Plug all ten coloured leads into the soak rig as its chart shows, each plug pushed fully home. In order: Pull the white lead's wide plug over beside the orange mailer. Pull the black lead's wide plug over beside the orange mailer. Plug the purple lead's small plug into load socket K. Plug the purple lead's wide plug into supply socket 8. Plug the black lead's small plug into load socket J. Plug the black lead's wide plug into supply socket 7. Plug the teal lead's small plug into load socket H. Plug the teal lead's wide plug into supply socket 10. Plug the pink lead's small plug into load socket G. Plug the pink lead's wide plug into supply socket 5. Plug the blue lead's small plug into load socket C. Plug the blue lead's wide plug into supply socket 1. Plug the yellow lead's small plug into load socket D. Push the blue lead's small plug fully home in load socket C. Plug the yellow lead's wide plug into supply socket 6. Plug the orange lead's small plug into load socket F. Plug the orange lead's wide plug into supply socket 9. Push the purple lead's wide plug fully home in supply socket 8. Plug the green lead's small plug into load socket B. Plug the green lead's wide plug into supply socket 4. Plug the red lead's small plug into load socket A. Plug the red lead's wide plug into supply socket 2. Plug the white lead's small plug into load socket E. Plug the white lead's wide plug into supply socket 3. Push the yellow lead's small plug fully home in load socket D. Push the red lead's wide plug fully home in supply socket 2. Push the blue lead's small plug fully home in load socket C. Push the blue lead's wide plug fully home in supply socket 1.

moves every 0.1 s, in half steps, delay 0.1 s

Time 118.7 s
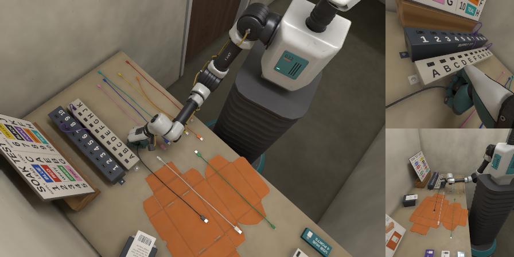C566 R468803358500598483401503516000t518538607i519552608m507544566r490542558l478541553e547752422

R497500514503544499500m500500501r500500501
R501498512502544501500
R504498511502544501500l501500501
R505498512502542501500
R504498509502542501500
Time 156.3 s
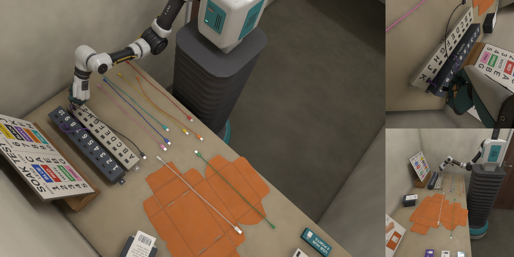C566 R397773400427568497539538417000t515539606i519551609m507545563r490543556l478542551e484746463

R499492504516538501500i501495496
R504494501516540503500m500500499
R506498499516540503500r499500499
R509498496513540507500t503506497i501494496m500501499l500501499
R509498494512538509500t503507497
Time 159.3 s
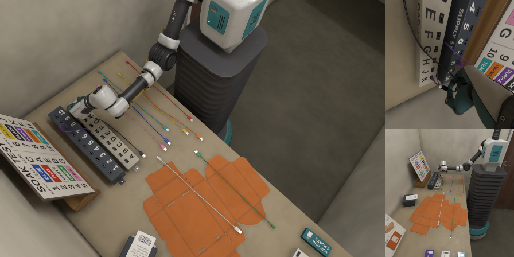C566 R402773394437546563462553424000t516539606i519552608m507544566r490542559l478541554e494738437

R476496533500508500500 B496503515
R477496537500508500500 B496503516
R474496538500508500500 B495503517
R475498538500508500500 B495503519
R471496543500508500500 B495504520
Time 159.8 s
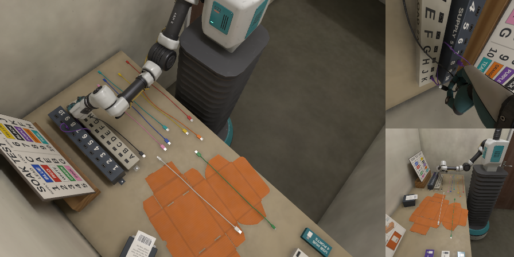C566 R402773394437545563462553424000t516539606i519552608m507544566r490542559l478541554e493739438

R472496543500508500500 B495504521
R469496546502510501500 B494503521
R469496548500510500500 B494503522
R465496551500510500500 B494504522
R466496551499510502500 B494504523
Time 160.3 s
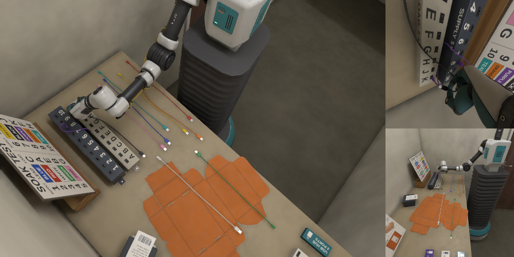C566 R402773394437545564462554425000t516539606i519552609m507544566r490542559l478541554e492740439

R465496550499510502500 B494504524
R465496552500510500500 B494504524
R463496555500512500500 B494505525
R464496556500512500500 B494505525
R462496557500512500500 B494504526
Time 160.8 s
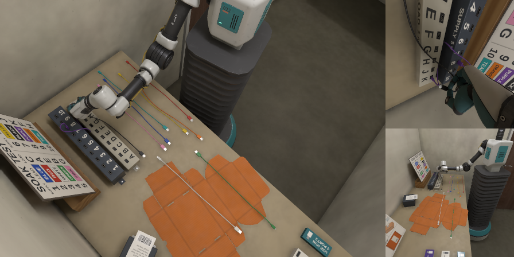C566 R402773394437545563462553424000t516539606i519552609m507544566r490542559l478541554e491741440

R462496557500510500500 B493504526
R460496558500512500500 B493504527
R463496559500512500500 B493505526
R462494559500512500500 B493505526
R461496558500512500500 B493505526
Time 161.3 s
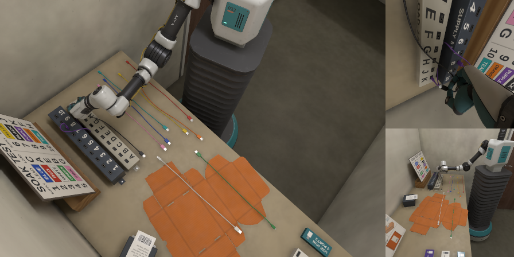C566 R402773394437545563462553424000t516539606i519552609m507544566r490542559l478541554e489741442

R461494558500512500500 B493504527
R460496557500512500500 B493504527
R461496558500512500500 B493504526
R461496558500512500500 B493505526
R462494559500512503500 B494505526
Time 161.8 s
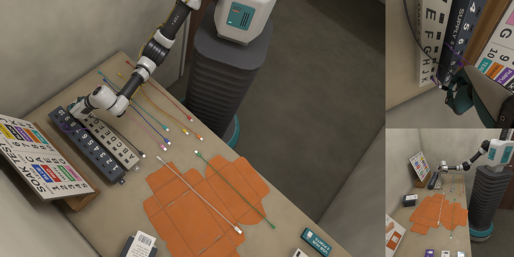C566 R402773394438545564462554425000t516539606i519552609m507544566r490542559l478541554e486740444

R463496558499510502500 B494504526
R464496556500510500500 B494504526
R462496555500510500500 B493504525
R463496556500512500500 B493505525
R466496553500512500500 B494504523
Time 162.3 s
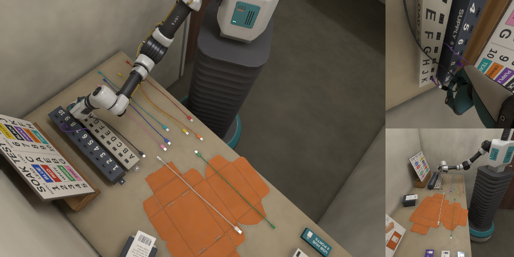C566 R402773394437545563462554424000t516539606i519552609m507544566r490542559l478541554e484738446

R467494551500510500500 B494504523
R467496549500510500500 B494504523
R466496549500510500500 B494504522
R469496546500510500500 B495503521
R471496545500508500500 B495503520
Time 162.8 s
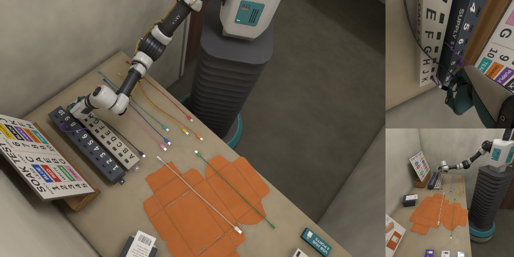C566 R402773394437545564462553424000t516539606i519552609m507544566r490542559l478541554e482736448

R472496543500508500500 B495503519
R472496542500508500500 B495504518
R475496539500508500500 B496503518
R476496537500508500500 B496503517
R477494533501506502500 B496503516
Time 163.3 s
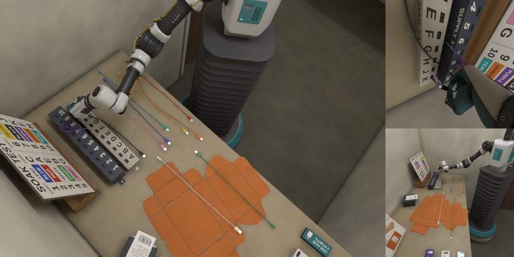C566 R402773394438545564462554425000t516539606i519552609m507544566r490542559l478541554e480734449

R479496531500506500500 B496503514
R483496530498506501500 B497502513
R483496527498506501500 B497502512
R483496524500506500500 B497502511
R485496523 B497502510
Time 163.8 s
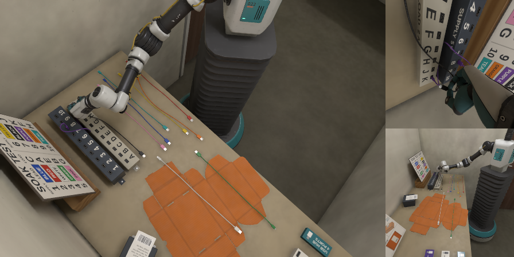C566 R402773394437545563462553424000t516539606i519552609m507544566r490542559l478541554e478732451

R489496520500504500500 B498501509
R492496517 B498501508
R492496513 B498501506
R493496512500502500500 B499501505
R497496509
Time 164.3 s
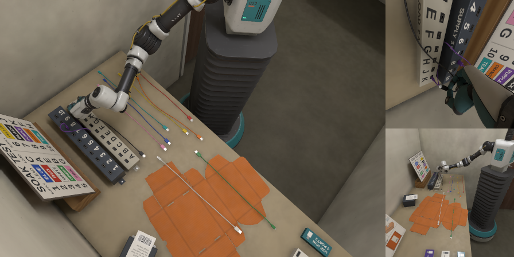C566 R402773394437545563462553424000t516539606i519552609m507544566r490542559l478541554e477730451

R499496506500502500500 B500500502
hold
hold
hold
R502496503
R504496509 B501498502
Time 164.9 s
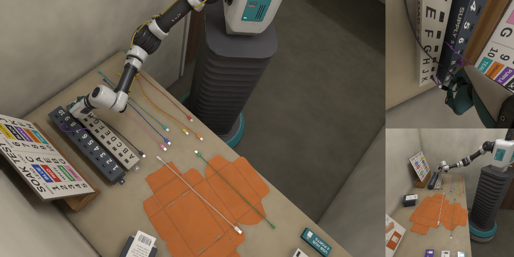C566 R402773394437545564462554425000t516539606i519552609m507544566r490542559l478541554e477730451

R504496524500504500500 B502496506
R503496538500506500500 B503493511
R502498548500506500500 B504490514
R504498552500506500500 B505489516
R505498551500506500500 B505489515
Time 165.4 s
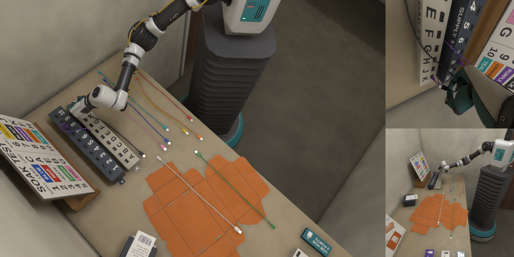C566 R402773395437545563462553424000t516539606i519552609m507544566r490542559l478541554e471728454

R507494543500506500500 B505491513
R508494530500504500500 B503494509
R507494517500504500500
hold
hold
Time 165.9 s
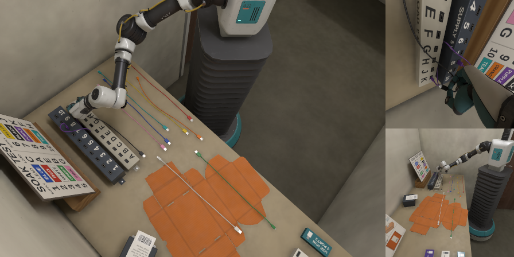C566 R402773394437545563462553424000t516539606i519552609m507544566r490542559l478541554e462723457

hold
hold
hold
hold
hold
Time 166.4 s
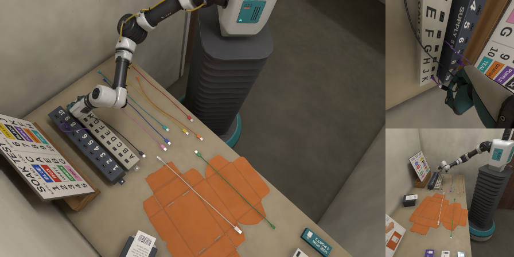C566 R402773395438545564462553424000t516539606i519552609m507544566r490542559l478541554e463723457

hold
R482488508494496515500
R461482513489494529500
R449476515484490537500
R451474511484484537500
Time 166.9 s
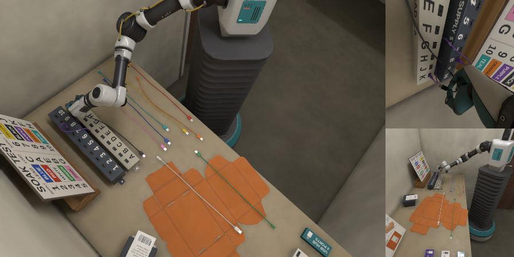C566 R398772396433542561459548422000t516539606i519552609m507544566r490542559l478541554e461721459

R459474505485478534500
R468476500485474531500
R478482494487470526500
R486486492489466522500
R497496490492462518500
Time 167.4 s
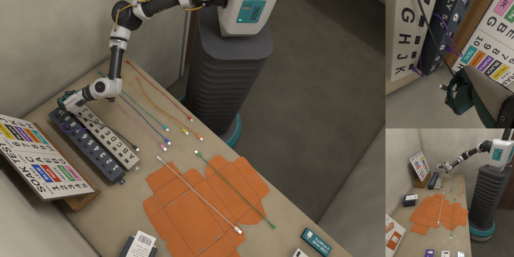C566 R388767396415529543464527411000t516539606i519552609m507544566r490542559l478541554e457714468

R508504489495460512500t502504498
R517514490498458505500
R526522492503458501500
R532536500509458495500
R536546507511462491500t502505498i501495497m500500499r500501499
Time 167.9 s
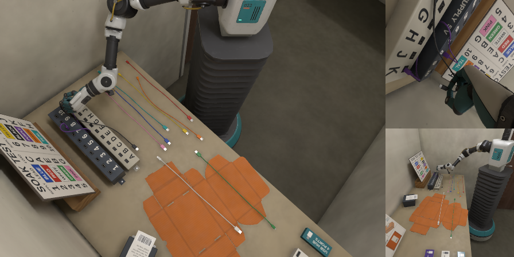C566 R389769392403522513492521403000t516539606i519552609m507544566r490542559l478541554e453706473

R536552514515466489500t502506497i501494496r500501498l501500499
R531554519516470488500m500501498l500501498
R520552512513480490500t502507497i501493496m500501498r500501498
R512544500
R506526494501498497500t502505498i501494497m500500499
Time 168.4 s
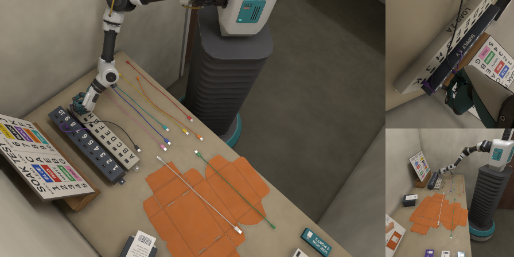C566 R396781394405529490519531407000t516539606i519552609m507545564r490543557l478542552e453704477

R506510494501498497500t502504498i501496497
R503498498m499499501r500499501l501499501
Rm499499502r500499502
Rm500499503l501499502
hold
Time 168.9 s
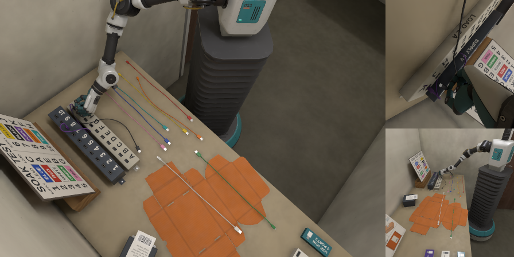C566 R397786394406531489521532408000t517538607i519552609m506544564r490542558l478541552e455709478

hold
hold
hold
R504494495
hold
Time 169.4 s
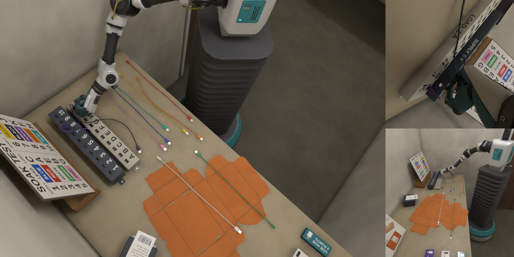C566 R397786394406531489521532407000t517538607i519552609m507544566r490542559l479541554e455709478

R504494495
hold
hold
R503498494507510501500
R506502490516518500500
R508506486524524498500r500500501
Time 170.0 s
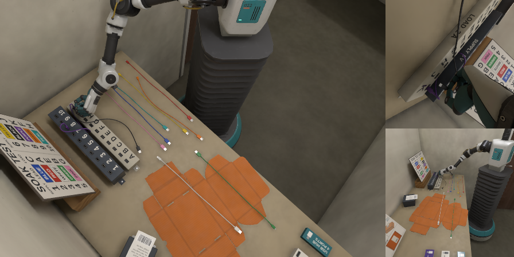C566 R396785393405531491520533407000t517538607i519552609m507544566r490542559l479541554e456710478

R508508486526524497500t501505498i501495497r500499500
R507510487525524495500t501506497i501494496m500501499r500500499l500500499
R508510489523522496500m500501498r500501498l500501498
R507508492517516497500t501507497i501493496r500501498
Rt502508496i502492495m500500498r500501498
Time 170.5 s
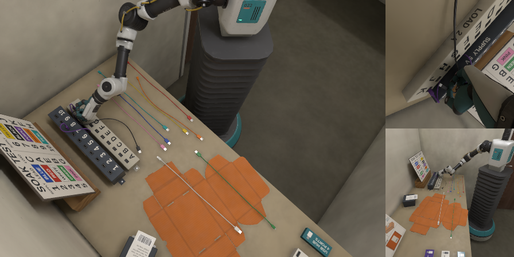C566 R397788391407533515504549413000t517538607i519552608m507544566r490542558l478541553e463723472

Rt501506497i501494496l500500499
Rt501504498i501496497
Rm500500501r500499501l501499501
Rm500500502r500499502
Rl501499502
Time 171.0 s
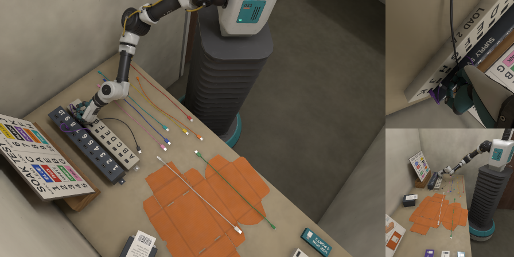C566 R398789391408533519501552415000t517538607i519552609m507544564r490543557l478541551e465726470

R502496499497496504500
R503498501492488511500
R503502501488478516500
R504506503485474518500i501495497m500500501r500500501
R503506501487476514500
